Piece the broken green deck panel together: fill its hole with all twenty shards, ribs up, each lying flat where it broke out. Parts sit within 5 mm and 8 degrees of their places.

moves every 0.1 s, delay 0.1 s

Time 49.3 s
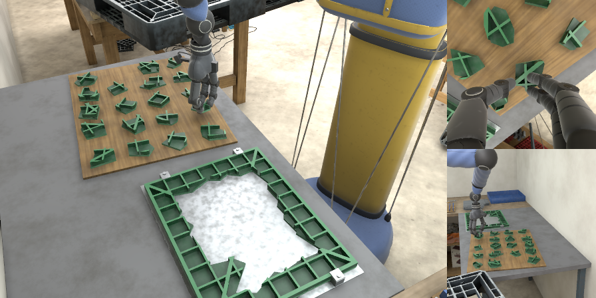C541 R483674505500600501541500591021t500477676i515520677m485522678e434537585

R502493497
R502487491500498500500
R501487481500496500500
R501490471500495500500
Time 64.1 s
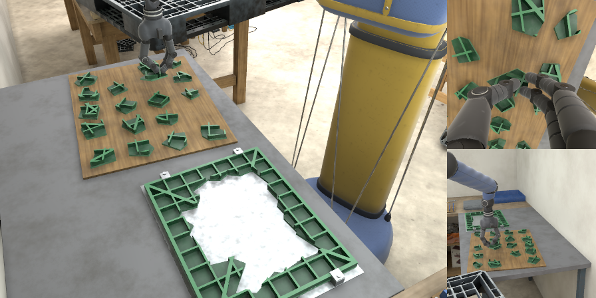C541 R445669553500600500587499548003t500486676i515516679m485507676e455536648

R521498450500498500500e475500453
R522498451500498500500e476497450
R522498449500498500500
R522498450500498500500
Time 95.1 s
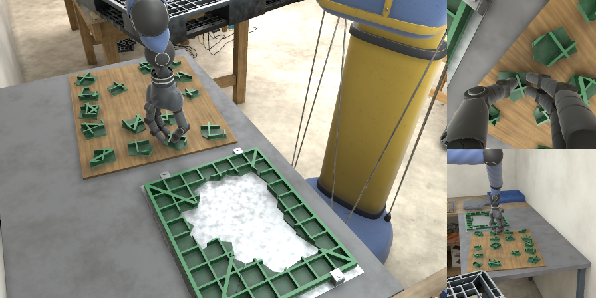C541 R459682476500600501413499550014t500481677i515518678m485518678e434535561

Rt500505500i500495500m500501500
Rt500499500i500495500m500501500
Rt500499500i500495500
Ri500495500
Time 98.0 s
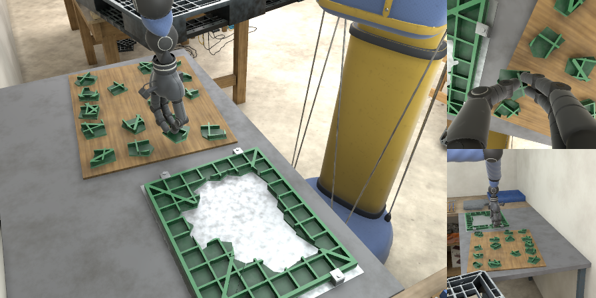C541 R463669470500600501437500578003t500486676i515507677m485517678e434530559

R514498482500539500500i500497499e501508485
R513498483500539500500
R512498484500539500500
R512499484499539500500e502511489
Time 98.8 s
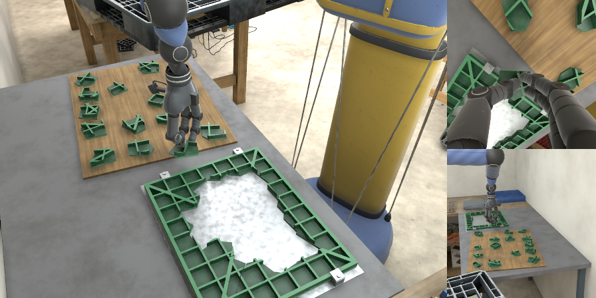C541 R473669455501600500551500586002t500487676i515506677m485516678e436539546

R511498486500539500500e503510489
R511499486500539500500e503509489
R512499485499539500500
R512498485500540501500
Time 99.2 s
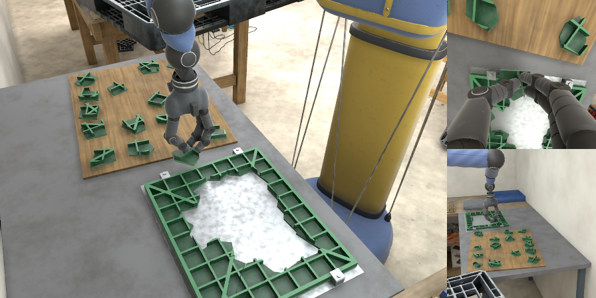C541 R477668448501600499590500543002t500487676i515506677m485516678e437543540

R511499485500540501500e505509484
R512499484500539500500e505496481
R512498484500539500500e506495479
R512497484500539500500e506505483
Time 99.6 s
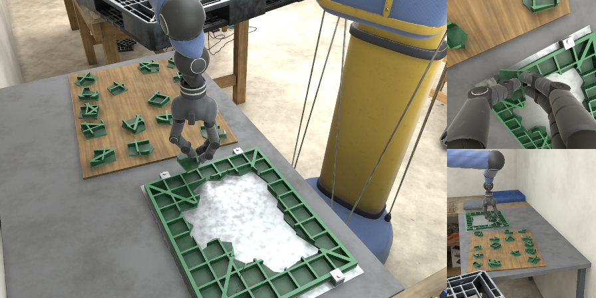C541 R482669441499600499599501483002t500487676i515506677m485516678e440545532

R513499484500539500500e507497479
R513500483500539500500e508495477
R513501480500539501500e509505478
R514504481500539500500e510505477
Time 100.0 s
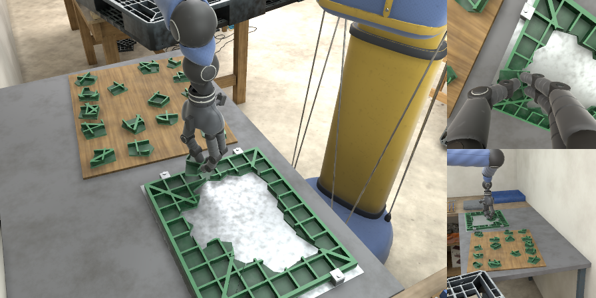C541 R486669433499600500572501430002t500487676i515506677m485516678e443543522

R514507481500535500500e510500477
R512509483500530500500e510505479
R509511491500522500500
R504509497499512501500
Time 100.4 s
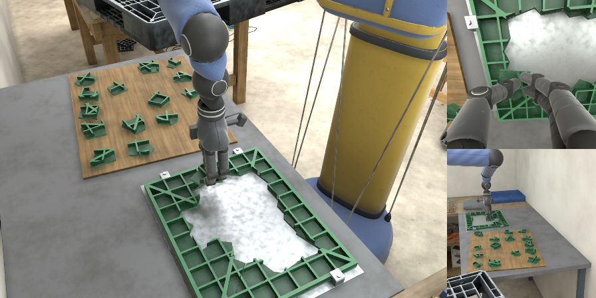C541 R492672425499600501526502403002t500487676i515506677m485516678e448545512

R501507500499505501500
R502504500
R502502500500500500500
hold
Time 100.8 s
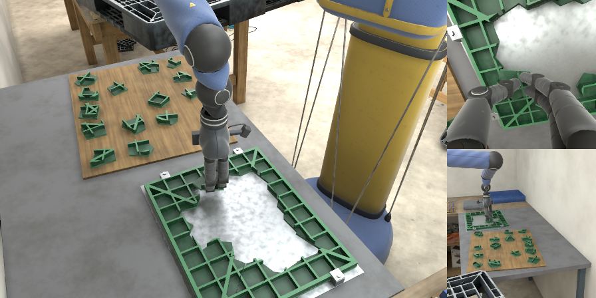C541 R492676424498600501514501401002t500487676i515506677m485516678e448548511

hold
R501499500
hold
hold
hold
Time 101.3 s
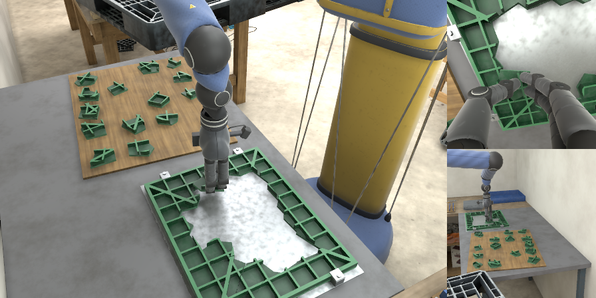C541 R492677424499600501515501401002t500487676i515506677m485516678e448549511

R502500500500501500500
R502502499499501500500
R502502499
R501502500
R501504500
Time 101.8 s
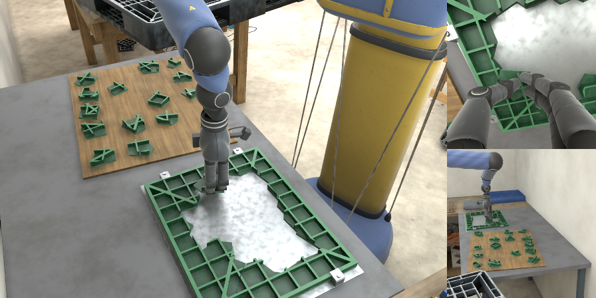C541 R493678424499600500514500401002t500487676i515506677m485516678e448550511

R502505500
R502505500
R501506500
R501506501t500506498i500496498
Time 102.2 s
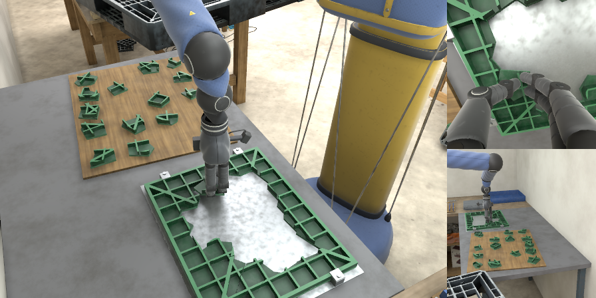C541 R493680424499600500514500401002t500487676i515506677m485516678e449551511

R501504501
R501502501
R501501501
R500500501
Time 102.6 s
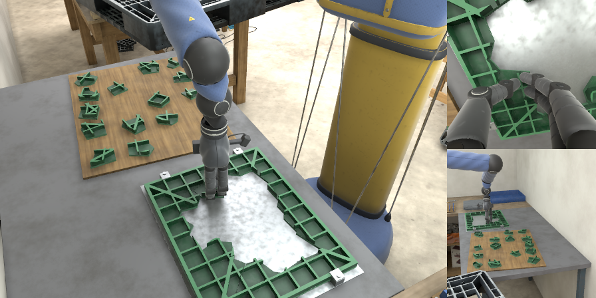C541 R492683424499600500514500401002t500486676i515506676m485516678e449553511

hold
R500499501
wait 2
R502499501t500505498i500497499m500494498
Rt500502499i500499499m500498499
R502498501t500499500i500501500m500501500
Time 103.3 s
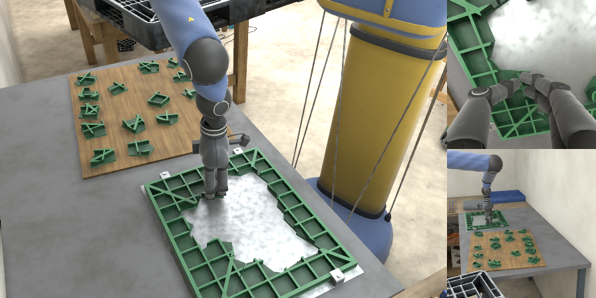C541 R492683424499600500514500401002t500487676i515506677m485517678e449553511

R502497501t500497500i500502500m500502500
R502495500t500496500i500503500m500503500
R502492500t500495500i500504500m500504500
R501488500t500494501i500511501m500506500e499493500
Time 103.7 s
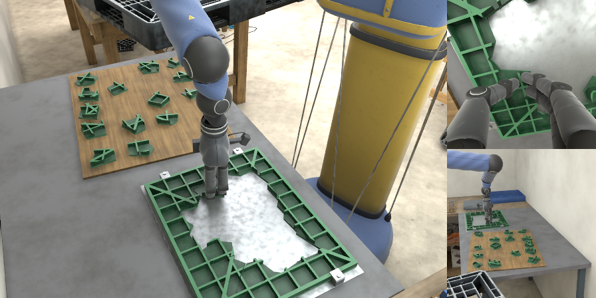C541 R492682425499600500514500401008t500484676i515509677m485520678e449553512

R501486500i500511501m500503500e498492502
R502488500t500496500m500499500e499492500
R502490500t500498500e499496501
R502493500e499500502
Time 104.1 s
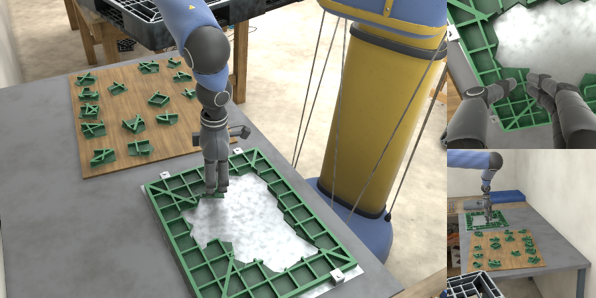C541 R492677425499600500514500401020t500478677i515520678m485522678e448549512

R501496500i500501500e499500502
Re500500500
hold
hold
R501492503t500492500i500509500m500508500
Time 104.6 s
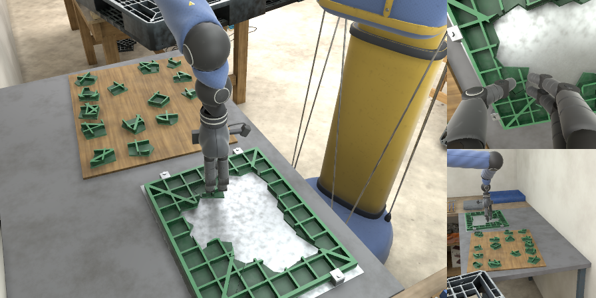C541 R492676425499600500514500401021t500478677i515521678m485521678e448548512

R500486508500499500500t500483500i500517500m500517500
R498484518500497500500t500483500i500518501m500518500
R496486529500496500500t500488500
R493490539500496500500e485490535
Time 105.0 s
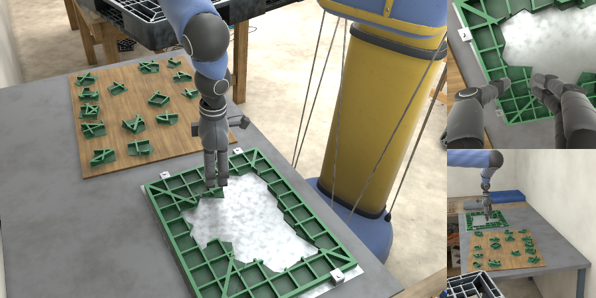C541 R492671429499600500516500401047t500464677i515534678m485534679e446546516

R492495547501495499500i500502500
R492498551501493499500
R492499551500492500500
R491499551500492500500e488495549
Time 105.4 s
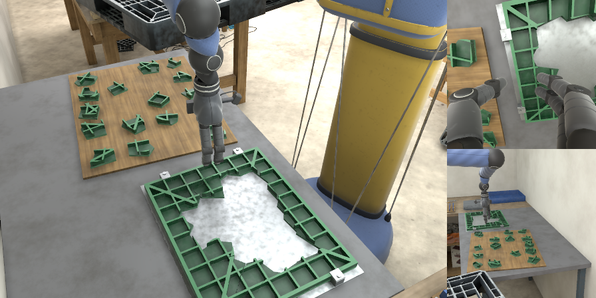C541 R488669449499600500524500403058t500459677i515540679m485540678e439543534

R491499551501491500500
R491498551501491500500
R491499552501491500500
R491499552501491500500
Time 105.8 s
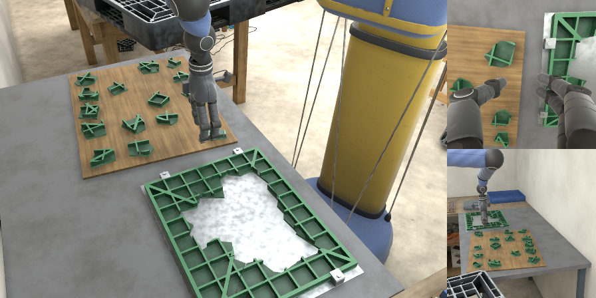C541 R484669472499600499537500407058t500459677i515540679m485540678e434541557

R491499552501491500500e498496556
R492499552501490500500e500494557
R492499552501490500500
R491498552501492500500
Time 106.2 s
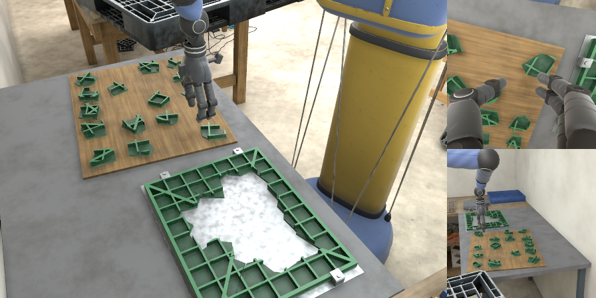C541 R479669495499600499550500414058t500459677i515540679m485540678e434539581

R491499551501492500500
R492499549500492500500
R492499548500493500500e516496559
R493500544501495500500e516497552
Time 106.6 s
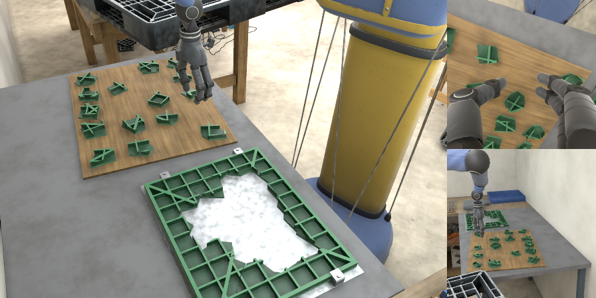C541 R475669518500600499561500421058t500459677i515540679m485540678e438539609

R494501537501496500500e516499543
R495503530501497500500e514501537
R496505523500498500500
R498507516
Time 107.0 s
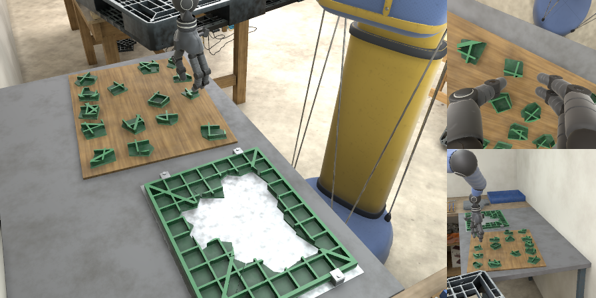C541 R472670535500600500567500425058t500459677i515540679m485540678e445538628

R500508508501499501500
R501507503
R501504500500500500500
hold
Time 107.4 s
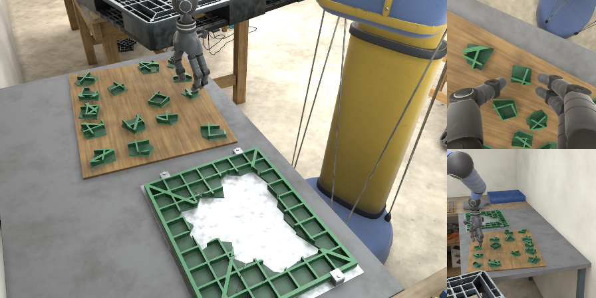C541 R471674540500600500568500427058t500459677i515540679m485540678e447540632

R502500500
hold
hold
hold
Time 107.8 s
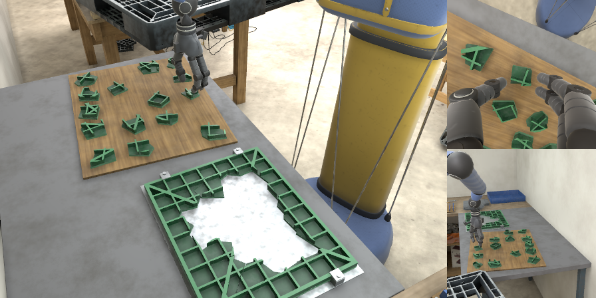C541 R471675540500600500568500426058t500459677i515540679m485540678e447540632

hold
hold
R501498499
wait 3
R502503500
R501507500
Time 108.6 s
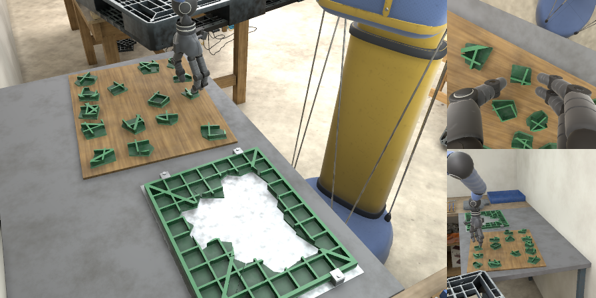C541 R471675539500600500568500426058t500459677i515540679m485540678e447540632

R501510500
R501510500
R501509501
R501506500
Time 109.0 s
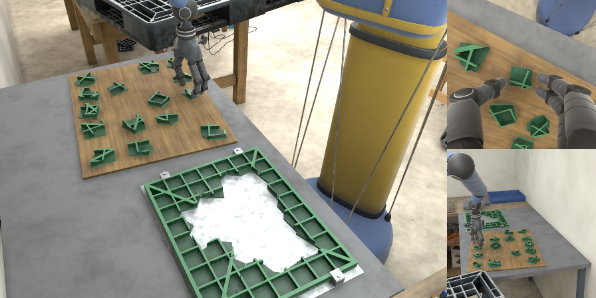C541 R471679540500600500568500426058t500459677i515540679m485540678e446542630

R502503500
R502501500
R502500500
hold
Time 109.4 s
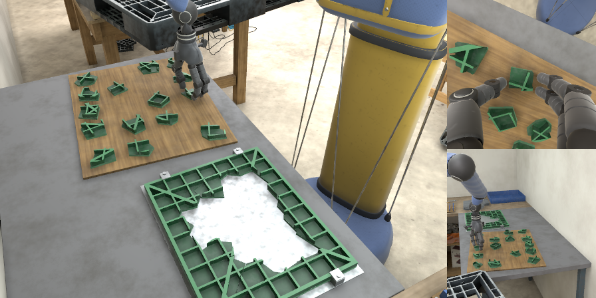C541 R471682540500600500568500426058t500459677i515540679m485540678e446542630

hold
R501499500t500504500i500495500m500495500
Rt500505500i500494500m500494500
R502499500t500505500
Rt500505500i500494500m500494500
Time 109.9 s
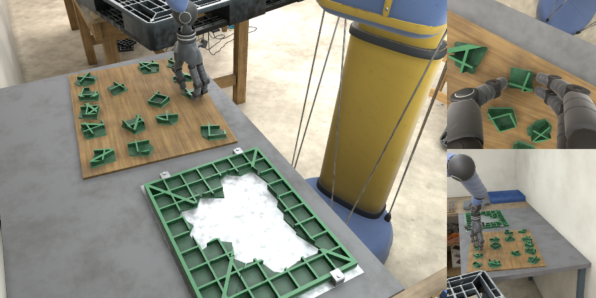C541 R471682540500600500568500426053t500462677i515537679m485537679e446543630

Rt500505500i500494500m500494500
Rt500501500i500494500m500499500
Ri500494499
Ri500494499
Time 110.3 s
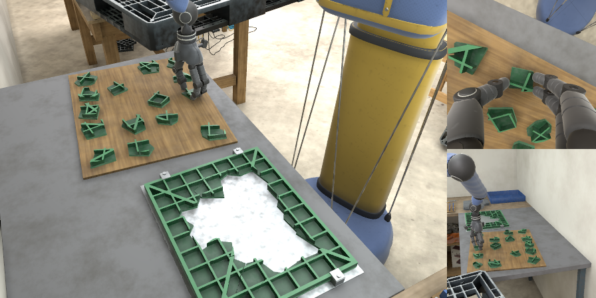C541 R471682540500600500568500426045t500465677i515530679m485534679e446543630

Ri500494499m500499499
Rt500503499i500499500m500497499
Rt500507498i500497499m500495498
Rt500511497i500495498m500492498
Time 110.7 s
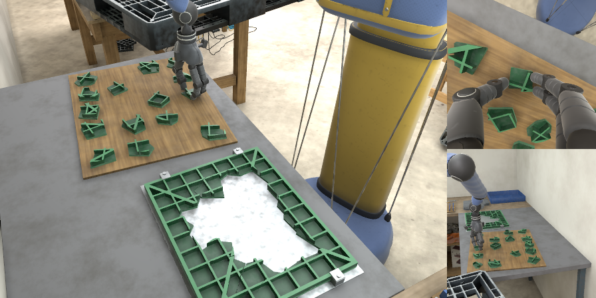C541 R471682540500600500568500426044t500464677i515526678m485534678e446543630

Rt500512497i500493498m500491498
Rt500511498
Rt500510498i500492498
R501496500
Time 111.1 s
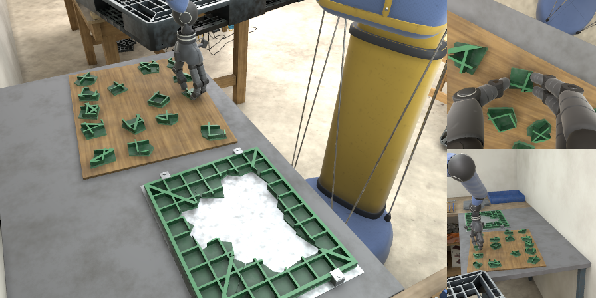C541 R471682540500600500568500426042t500466676i515527678m485534678e446543630

R501494500
R502492500
R502489500
R501487500
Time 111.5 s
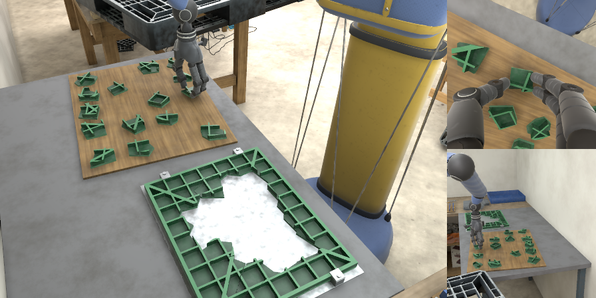C541 R471680540500600500568500426042t500466676i515527678m485534678e446542630

R501486500
R501487500
R502489500e501493502
R502493500e501495501
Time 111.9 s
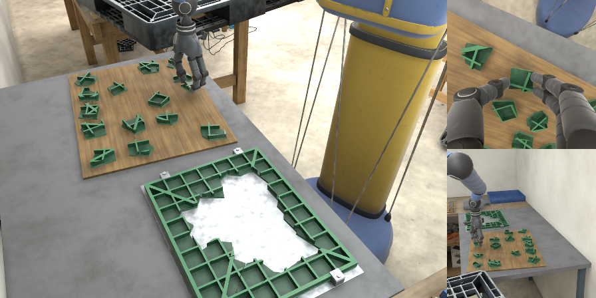C541 R471674540500600500568500426042t500466676i515527678m485534678e447541633

Re501500501
R501498500501500500500
R501498500
hold
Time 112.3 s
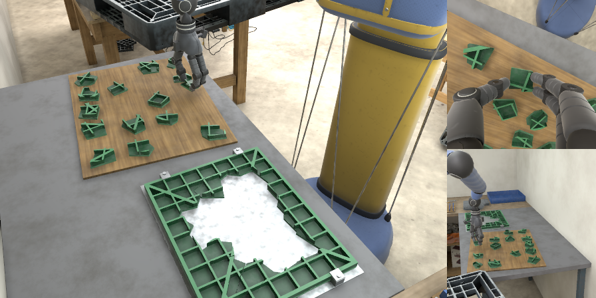C541 R471673540500600501568500426042t500466676i515527678m485534678e446539632

hold
hold
R503493496
R506487490
R510487480
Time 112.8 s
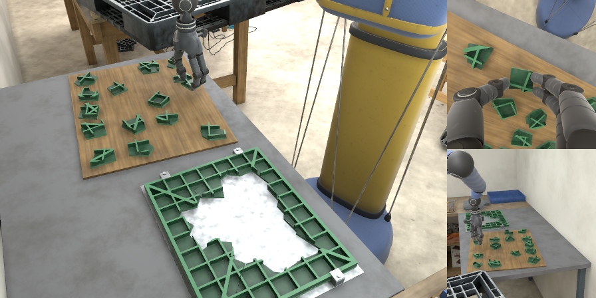C541 R471672539500600501568500426042t500466676i515527678m485534678e446539631

R514491470
R518494460500500500500
R521496454e483502446
R523498451e484501439
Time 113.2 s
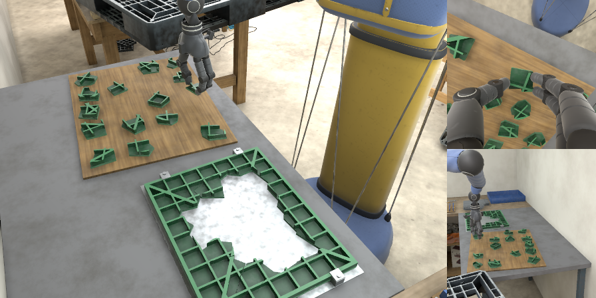C541 R477668524500600501568500426042t500466676i515527678m485534678e440539616

R524499450e486501439
R523498451e490503443
R523498450e494504441
R524498450499500499500i500491497e498503442
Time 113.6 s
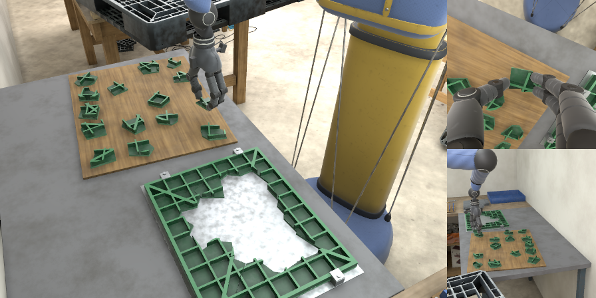C541 R487668502500600501568500426042t500466676i515527678m485534678e434539587

R523499450
R523499451499501500500
R523498451
R523498450e508504447
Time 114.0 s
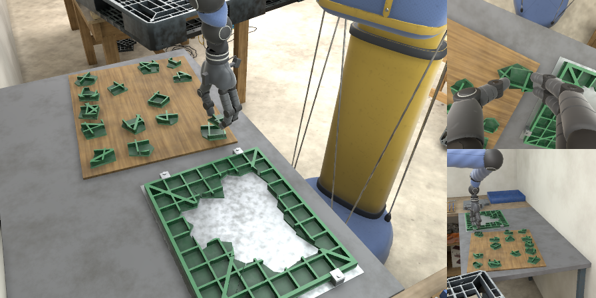C541 R496668479501600500567500426042t500466676i515527678m485533678e434541559

R523498450e510500448
R523498450499500499500e512502452
R523499451e514504454
R523499451
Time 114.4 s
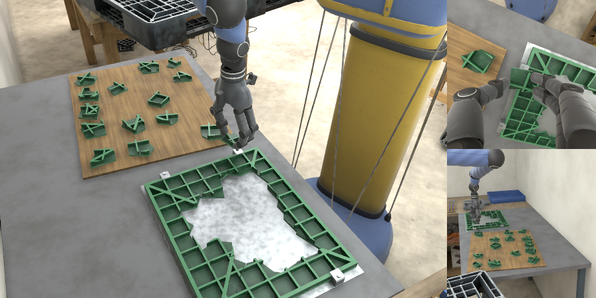C541 R506668456501600500567499426042t500466676i515527678m485533678e439542533

R523498450
R523498450499501500500
R522499452e520503459
R523498451e522502459
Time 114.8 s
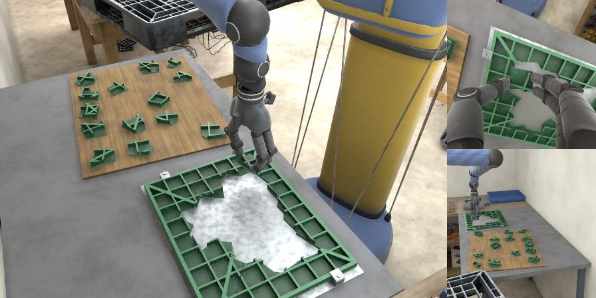C541 R515668434502600500566499425042t500466676i515527678m485533678e448544512

R523498451e524504460
R522499452499500500500e525504462
R522500454e525504465
R520501458e524505469
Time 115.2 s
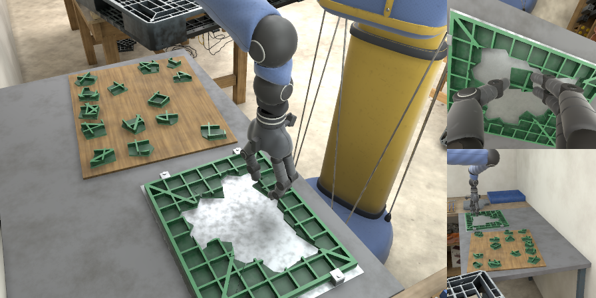C541 R525668412502600500566498425042t500466676i515527678m485533678e459545492

R517503463e522506474
R514506471e519507479
R510509479
R506511488
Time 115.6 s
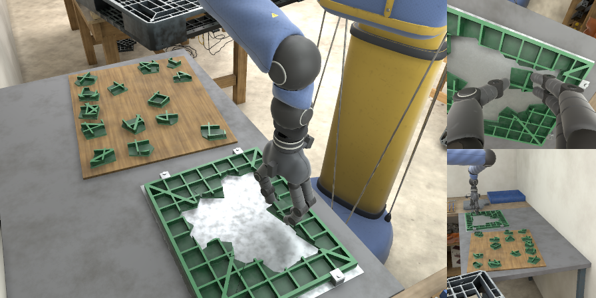C541 R531671397502600500566498425042t500466676i515527678m485533678e469547479

R503511495
R502508499
R502505500
R502502500
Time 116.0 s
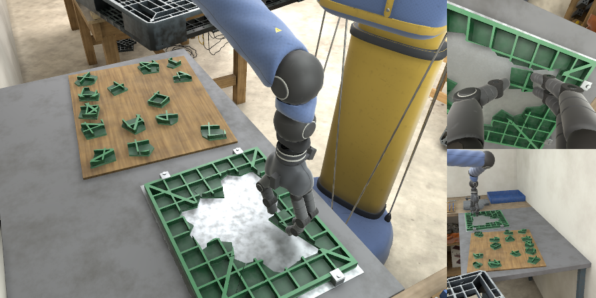C541 R532676394502600499566498425042t500466676i515527678m485533678e472550477

R502501500499500500500
hold
R501499500
hold
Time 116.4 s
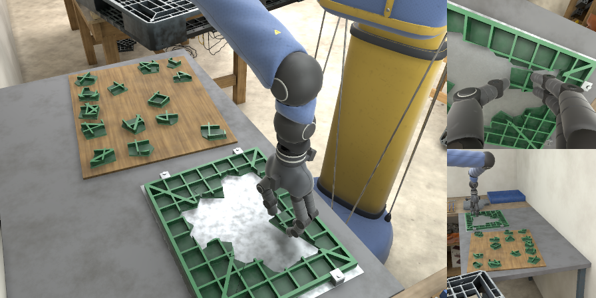C541 R532677394502600498566497425042t500466676i515527678m485533678e472551477

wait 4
R501499501
hold
hold
hold
R502500500501501500500i500490496m500492499
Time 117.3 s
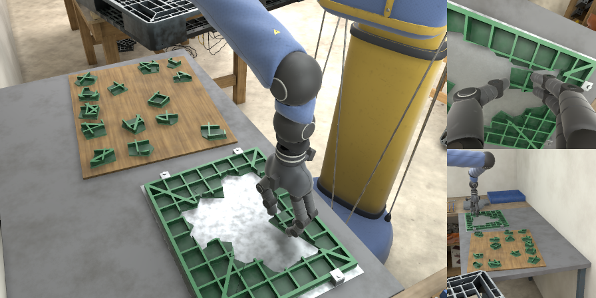C541 R532677394502600498566497425042t500466676i515527678m485533678e472551477

R502502500
R502503500
R502503500
R501504501
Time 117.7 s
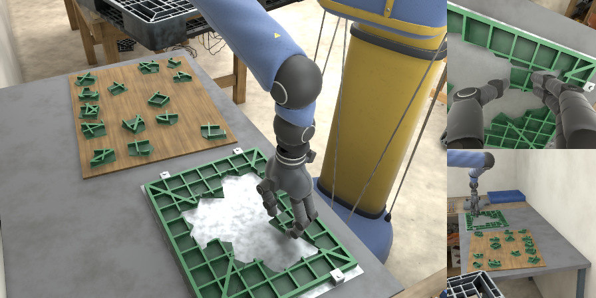C541 R532678394502600499565498424042t500466676i515527678m485533678e473552477

R501505501
R501506500
R502507500
R502506500
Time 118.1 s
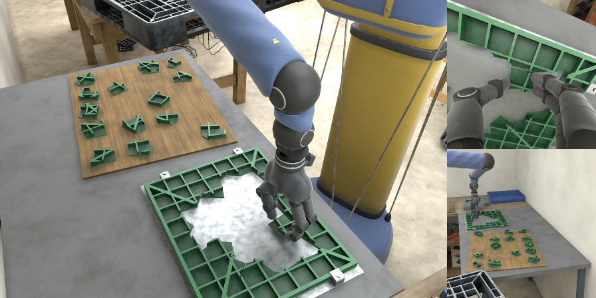C541 R532681394502600499565498424042t500466676i515527678m485533679e473554477

R501504500
R501503501
hold
R502500500
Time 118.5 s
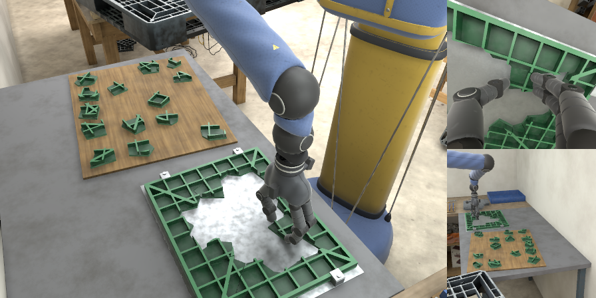C541 R532683395502600499565498424042t500466676i515527678m485533679e473556476

hold
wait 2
Rt500505499i500495498m500496499
Rt500501500i500501500m500499500
Rt500498500i500502500m500502500
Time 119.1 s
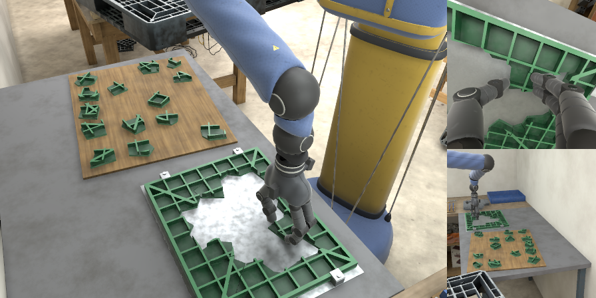C541 R532683394502600499565498424042t500465677i515527677m485534679e474556476

Rt500497500i500503500m500503500
Rt500496500i500505500m500504500
Rt500494500i500510501m500506500
Rt500497500i500509501m500504500
